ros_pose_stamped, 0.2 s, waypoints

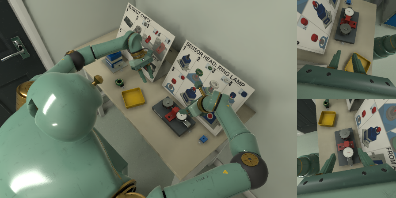R 542 -57 1014, 5 57 -82, 100 -9 0, 69. L 548 209 993, -6 -57 -82, -99 10 0, 35. Base. Camera 33 -311 1827, 41 41 -81, 71 -70 0
right_pose: {position: {x: 0.5419, y: -0.0566, z: 1.0135}, orientation: {x: -0.705, y: -0.644, z: -0.222, w: 0.200}}
right_gripper: {position: 0.0686}
left_pose: {position: {x: 0.5481, y: 0.2091, z: 0.9929}, orientation: {x: 0.639, y: -0.708, z: 0.201, w: 0.225}}
left_gripper: {position: 0.0355}
base: {forward: 0.0000, left: 0.0000, turn_left: 0.000}

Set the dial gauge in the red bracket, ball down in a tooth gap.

finished: true
